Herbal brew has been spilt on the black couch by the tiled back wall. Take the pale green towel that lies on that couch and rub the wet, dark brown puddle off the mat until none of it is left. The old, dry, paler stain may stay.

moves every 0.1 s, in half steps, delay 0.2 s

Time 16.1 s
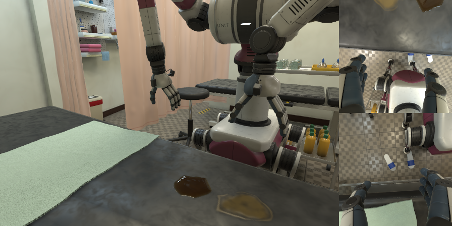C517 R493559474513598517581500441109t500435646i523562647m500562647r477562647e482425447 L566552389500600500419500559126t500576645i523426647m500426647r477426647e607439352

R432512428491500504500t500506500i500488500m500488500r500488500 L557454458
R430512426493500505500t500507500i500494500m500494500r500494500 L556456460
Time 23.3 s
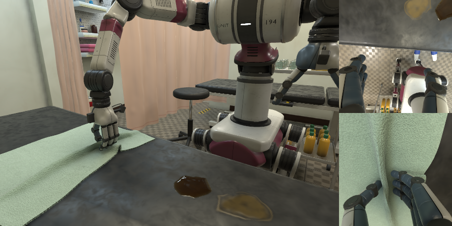C517 R441583418500600500581500441021t500462644i523499646m500500645r477499646e461459458 L589534372500600500419500559126t500576645i523426647m500426647r477426647e649427354

Rt500522493m500489496
Rt500520493
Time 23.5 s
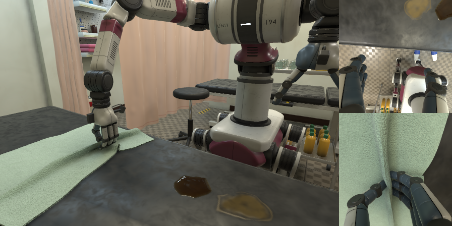C517 R441583418500600500581500441004t500475642i523493643m500497643r477493642e461459458 L589534372500600500419500559126t500576645i523426647m500426647r477426647e649427354

hold
hold
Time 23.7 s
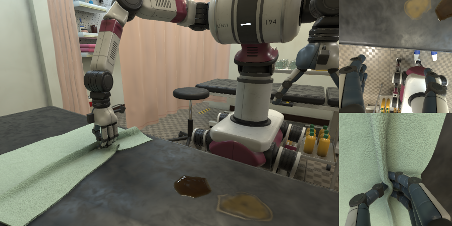C517 R441583418500600500581500441003t500477642i523489641m500497644r477489641e461459458 L589533372500600500419500559126t500576645i523426647m500426647r477426647e649427354

Rt500519493
R504504501
